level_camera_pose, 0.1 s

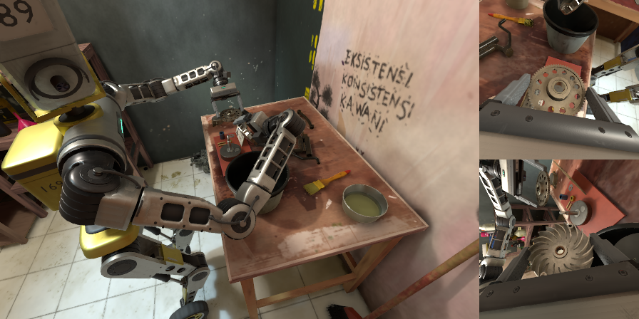R -11 461 618, -58 55 61, 61 78 -13, 106. L -87 502 836, 25 65 -72, -94 -1 -33, 101. Base. Camera 1474, -6 69 72, 100 9 0
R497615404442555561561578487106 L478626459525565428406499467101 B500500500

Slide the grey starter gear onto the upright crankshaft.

R497615404442555561561578487096 L479625459524565428405500467091 B497500513
